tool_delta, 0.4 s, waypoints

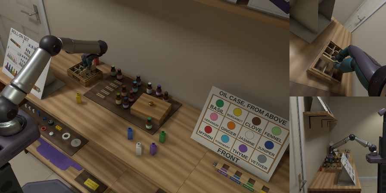R -339 1117 1503, -5 100 5, -75 -8 66, 0, tips 15 39 124, 24 53 126, 6 53 125, -10 43 56, -22 41 51. Base. Camera 1207, 1 67 74, 100 -2 0

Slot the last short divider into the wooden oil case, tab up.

R500499508t502511496i499494498m500495498r500499500l501499500 B500500500
